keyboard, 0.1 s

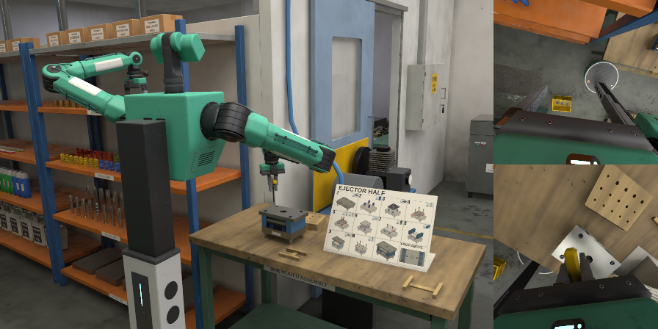R 105 544 1923, 2 100 -1, 98 -2 19, 15. L -536 131 2058, 0 100 0, 82 0 -58, 110. Base. Camera 773, -1 22 98, 100 4 0

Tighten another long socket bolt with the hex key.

R> a3 s3 k1 q11 x15
